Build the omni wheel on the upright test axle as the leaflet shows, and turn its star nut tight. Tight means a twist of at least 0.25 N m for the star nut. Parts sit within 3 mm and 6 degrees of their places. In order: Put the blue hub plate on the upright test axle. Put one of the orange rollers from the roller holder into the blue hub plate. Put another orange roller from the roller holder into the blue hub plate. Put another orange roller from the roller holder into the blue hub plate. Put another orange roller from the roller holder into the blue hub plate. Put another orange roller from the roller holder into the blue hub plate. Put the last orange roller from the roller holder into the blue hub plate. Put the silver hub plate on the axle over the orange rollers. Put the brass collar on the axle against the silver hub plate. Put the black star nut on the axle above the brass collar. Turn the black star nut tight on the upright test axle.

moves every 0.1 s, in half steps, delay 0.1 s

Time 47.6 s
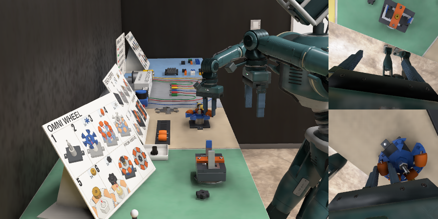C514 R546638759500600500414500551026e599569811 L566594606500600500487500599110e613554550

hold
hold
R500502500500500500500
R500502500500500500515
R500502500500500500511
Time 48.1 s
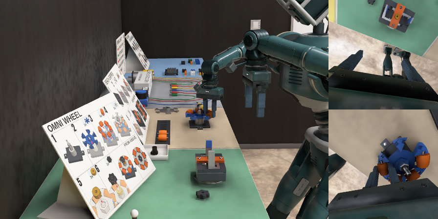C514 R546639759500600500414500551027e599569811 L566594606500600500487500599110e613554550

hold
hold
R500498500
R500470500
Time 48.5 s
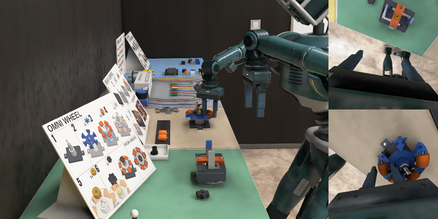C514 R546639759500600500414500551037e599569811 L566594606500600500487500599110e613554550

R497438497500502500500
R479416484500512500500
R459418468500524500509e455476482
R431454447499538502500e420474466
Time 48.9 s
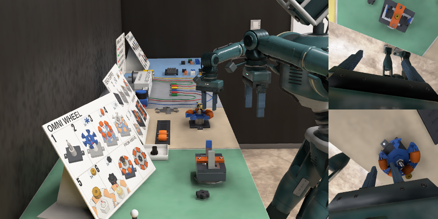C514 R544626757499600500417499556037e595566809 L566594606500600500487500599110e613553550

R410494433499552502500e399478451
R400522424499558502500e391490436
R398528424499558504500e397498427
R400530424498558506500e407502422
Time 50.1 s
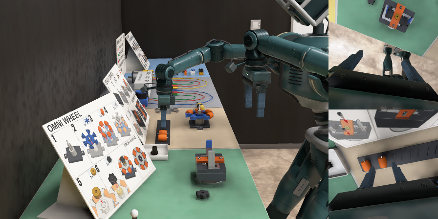C514 R495637720495600500501500600046e552569770 L565594606500600500487500599110e613554550

hold
R499518502500502500500
R499532502500504500500
R499538502
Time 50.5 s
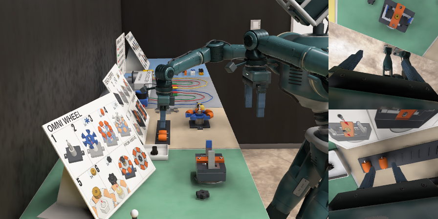C514 R495639720495600500502500600046e552570769 L566594606500600500487500599110e613554550

R500530500
R500528500
R500526500500500500472
R499516502
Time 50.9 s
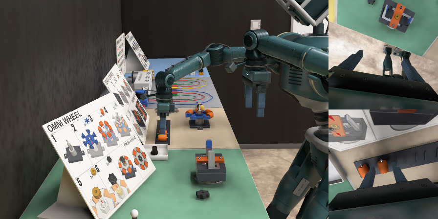C514 R495645720495600500503500600046e552573768 L566594606500600500487500599110e613554550

R500506500
hold
hold
hold
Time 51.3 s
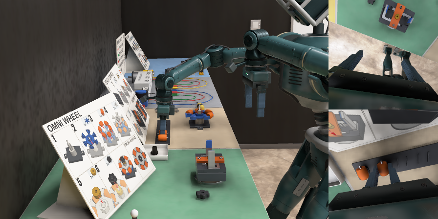C514 R495647720495600500503500600026e552574768 L566594606500600500487500599110e613554550

R501496502500502500500
R510472515500512500490e509480521
R525446531498524499500e521464545
R546436560497546497500
R567444584497564495500
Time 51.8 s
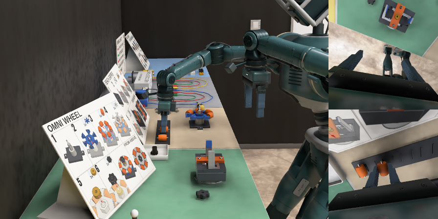C514 R498640724495600500514501599026e556568777 L565594606500600500487500599110e613554550

R577448599497574495500
R579450599497576495500
R579460601497578495500
R578480597499576496500
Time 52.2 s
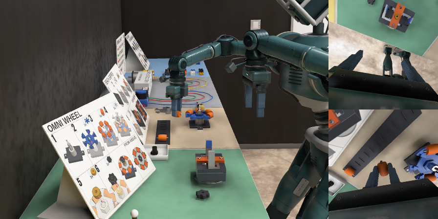C514 R514629744498600500562502578026e573565796 L566594606500600500487500599110e613554550

R561514576499558496500
R541540550501538496500e544508528
R519536524501518496500e518502511
hold
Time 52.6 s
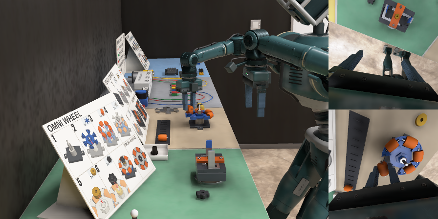C514 R525633758500600500586500551026e583566804 L566594606500600500487500599110e613554550

hold
R500500500
hold
R499506502
R499510502
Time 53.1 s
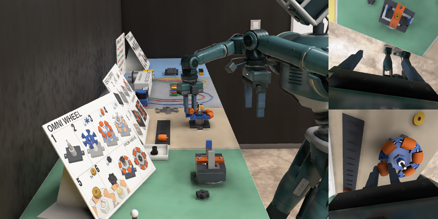C514 R525633758500600500587500550026e583566804 L566594606500600500487500599110e613554550

R499512504
R497510505499500502500
R497508503
R499508502
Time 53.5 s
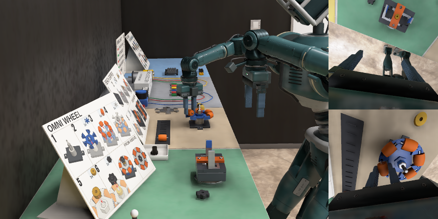C514 R524636759500600500587500550026e584567804 L566594606500600500487500599110e613554550

R500514500
R502520499
R502516499
hold
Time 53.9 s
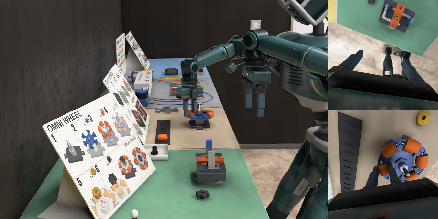C514 R524639759499600500587501550026e583568804 L566594606500600500487500599110e613554550

R500502500
hold
R500500500500500500515
R500500500500500500512
hold
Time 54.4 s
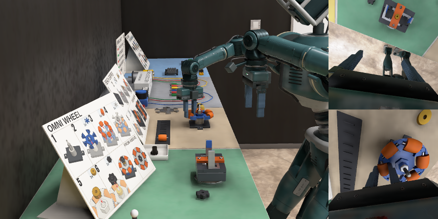C514 R525639759499600500587501550036e583568804 L566594606500600500487500599110e613554550

hold
R500496500
R500468500
R499438498
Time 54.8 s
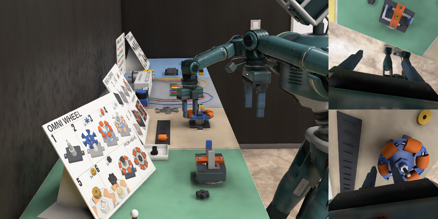C514 R525637759499600500587501550038e584567804 L565594606500600500487500599110e613554550

R493420486500494500500
R483420471500484500508
R465458437500466500500
R448500408501448502500e422484442
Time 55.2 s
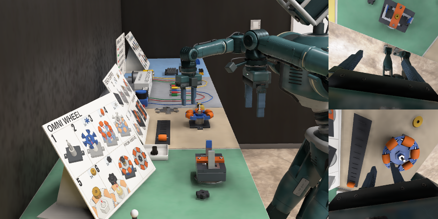C514 R521622753499600500580501560046e579564801 L566594606500600500487500599110e613554550

R440526391501440502500
R436526388501438502500
R438526389501438502500
R438526391501438504500
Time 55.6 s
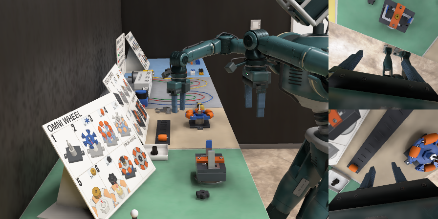C514 R508627730498600500547501588046e561564784 L566594606500600500487500599110e613554550

R438528391501438504500
R443528396501442504500
R455532414501452504500e461516413
R468534442501468504500
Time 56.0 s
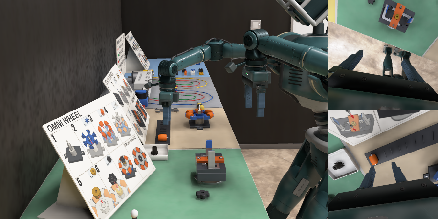C514 R497633709496600500508500600046e550567764 L565594606500600500487500599110e613554550

R483526471501484502500
hold
hold
R499500502
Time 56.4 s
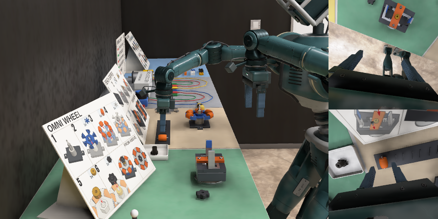C514 R495636705495600500501500600046e548569759 L566594606500600500487500599110e613554550

R498502501
R499516502
R501530502500502500500
R501536502
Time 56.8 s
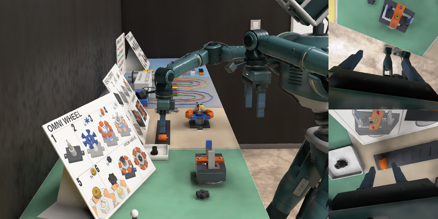C514 R495640705495600500502500600046e548571759 L566594606500600500487500599110e613554550

R500530500
R500528500
R500526500500500500472
R500518500
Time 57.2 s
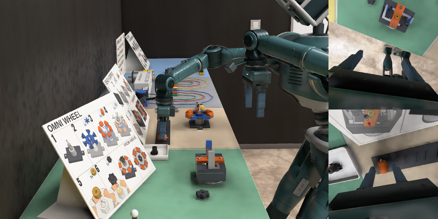C514 R495646705495600500502500600043e548574758 L566594606500600500487500599110e613554550

R500506500
hold
hold
hold
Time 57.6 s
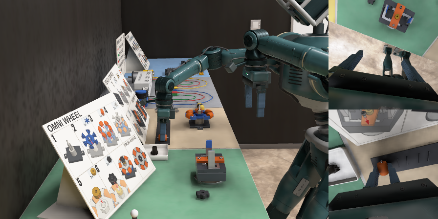C514 R495646705495600500502500600026e548574758 L566594606500600500487500599110e613554550

R501494502
R511472513500500500492
R525450529e513464545
R549446556499500498500
R572454581
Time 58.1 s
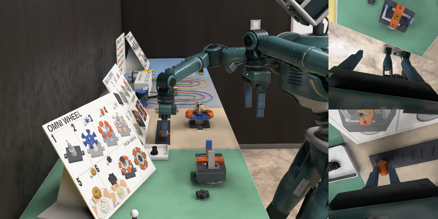C514 R498640710495600500502500600026e551569767 L565594606500600500487500599110e613553550

R583462594499498496500
R584462597
R585462595502498494500
R586462597
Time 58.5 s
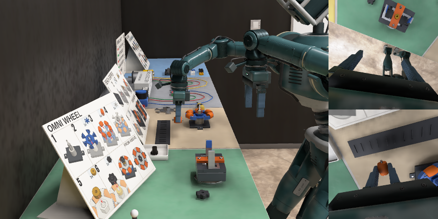C514 R515631729496600500501500600026e566565790 L565594606500600500487500599110e613554550

R586474599500500494500
R584488597
R567518576499498496500
R543540549501498496500
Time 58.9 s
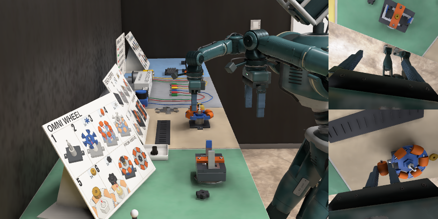C514 R532627748498600499501501600026e585566805 L566594606500600500487500599110e613554550

R519536524
R505516505
R500502500
hold
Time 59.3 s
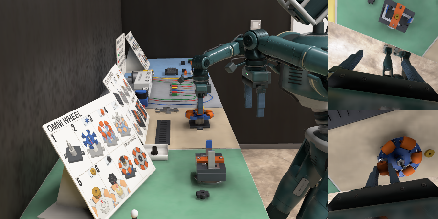C514 R536633752500600500500500600026e588567806 L566594606500600500487500599110e613553550

R500500500
R500508500
R500514500
R498516501502498501500
R496512501
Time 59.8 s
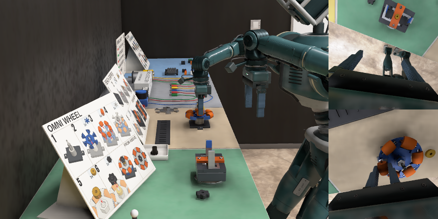C514 R536635753500600500500500600026e587568806 L566594606500600500487500599110e613553550

R496510499
R498508499
R500514500e500496500 Le500502500
R502520501e500496500
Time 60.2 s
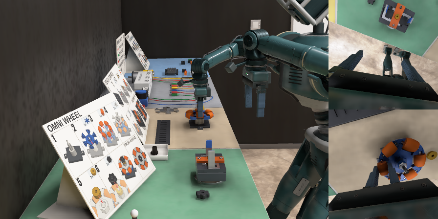C514 R535637752500600500499500600026e587568806 L566594606500600500487500599110e613554550

R502516501
hold
hold
R502504501500500500515
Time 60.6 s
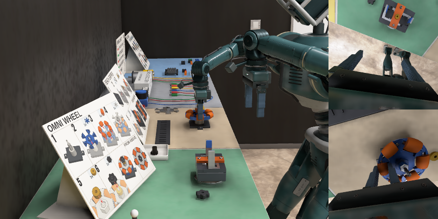C514 R535639752499600500499500600026e586568805 L566594606500600500487500599110e613554550

R502504501500500500512
hold
hold
R499498502
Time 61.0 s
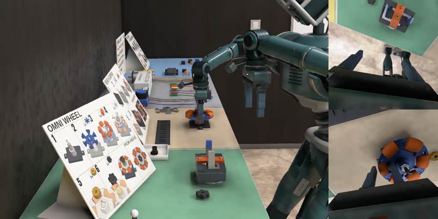C514 R536639752499600500499500600038e587568805 L566594606500600500487500599110e613554550

R499466502
R494430498498502499500
R471408492
R440406486500506500514
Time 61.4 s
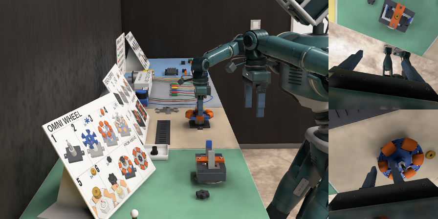C514 R535630752499600500500500600038e587565805 L566594606500600500487500599110e613554550

R402428478501508498500
R379452474501510498500e412474435
R369466472500512500500e409472422
R373468473502512501500
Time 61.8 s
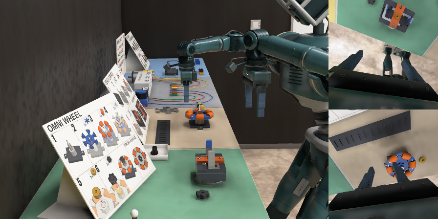C514 R514616748501600500506500600052e570560793 L565594606500600500487500599110e613554550

R386472476502510501500
R408480480501508502500
R445490490
R480498497499502502500
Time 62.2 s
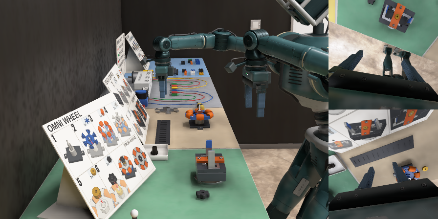C514 R492611743501600500513500599052e558558778 L565594606500600500487500599110e613554550

hold
hold
hold
hold
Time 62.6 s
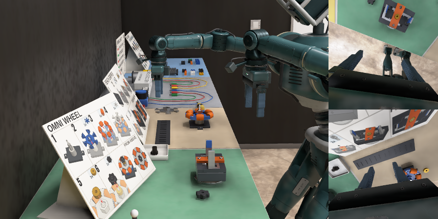C514 R491611743500600500513500599052e558558778 L566594606500600500487500599110e613554550

R499500502 B500499499
B500495495
B501489490
B503482485
B504476480
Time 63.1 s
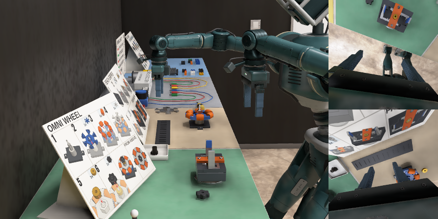C514 R492610748500600500515500599052e559558784 L564594610500600500489500599110e609554555

B504472476
B504469473
B505465470
B505463469
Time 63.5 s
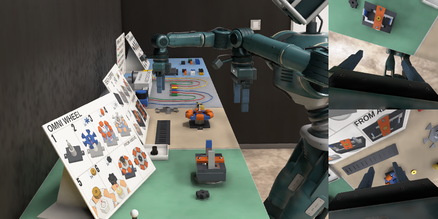C514 R494610771500600500522500597052e564558803 L556594628500600500496500600110e596554571

B505463468
B505463468
B504464469
B504467472
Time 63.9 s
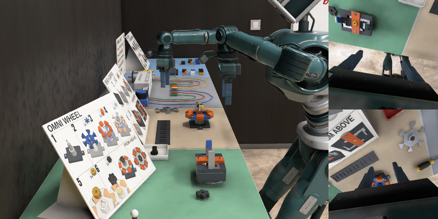C514 R499611800500600500531500595052e572558825 L547594652500600500505500600110e583554590

B504470474
B504475478
B503480483
B502485488
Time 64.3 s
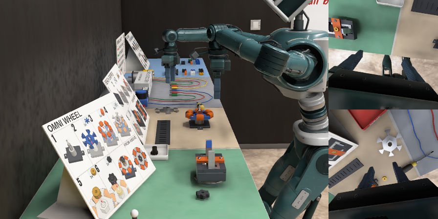C514 R505611821500600500538500593052e579558840 L543594670500600500512500599110e574554605

B501491493
hold
hold
hold
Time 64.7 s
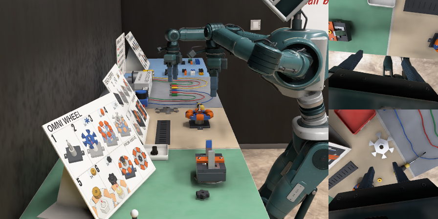C514 R507611827500600500539500592052e581558843 L542594675500600500514500599110e573554608

hold
hold
R490530506
R479564509
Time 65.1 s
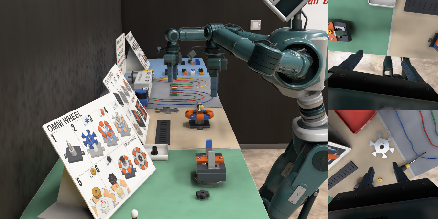C514 R507611826500600500539500592052e580559842 L542594675500600500514500599110e573554608

R469596515
R466608518
R471602515
R481582509499498502500
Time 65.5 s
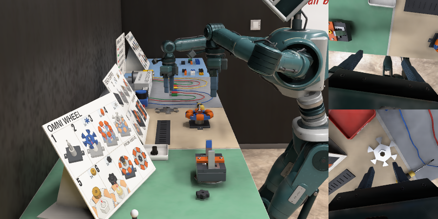C514 R501631829501600500540500592052e574569837 L542594675500600500514500599110e573554608

R490546506e490518489
hold
R498500499
hold
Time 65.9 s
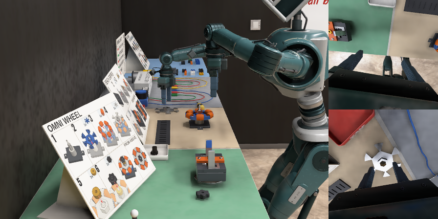C514 R499639830500600499539501592052e573572836 L542594675500600500514500599110e573554608

R500500500
hold
R500512500
R501534498
R502548499501500498500
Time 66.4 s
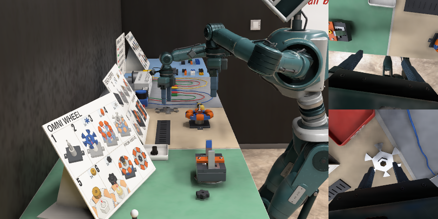C514 R499641830500600499539501592052e573573835 L542594675500600500514500599110e573554608

R502544501
R500530500500502500470
hold
R500502500500500500500
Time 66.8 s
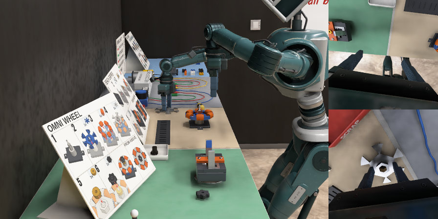C514 R499649830500600499540501592047e572577834 L542594675500600500514500599110e573554608

R500500500
hold
hold
R504486493500498500500
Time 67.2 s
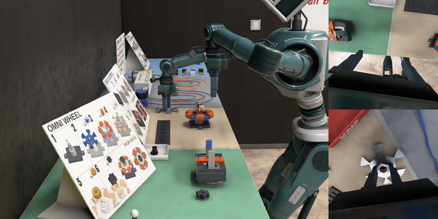C514 R499648830500600499539500592032e572577834 L542594675500600500514500599110e573554608

R511460480500496500500
R524440455500492500500
R541438422500486500500e525458531 Le501500498
R553444400498482499500e522460526
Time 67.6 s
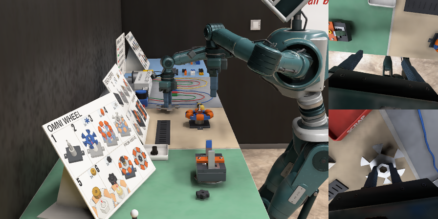C514 R503640824500600500535500594031e576571839 L542594675500600500514500599110e573554608

R560446392498482499500e514466516
R560448392498482499500e508474508
R559448394499482498500e502476501
R560448390499480498500e494474492
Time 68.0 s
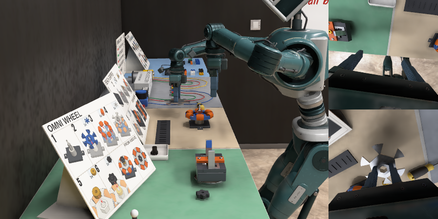C514 R515629802500600500523500597031e578565841 L542594675500600500514500599110e573554608

R558450389498480499500e484472481
R558458389498482499500
R563470386499480498500
R556488397501482498500
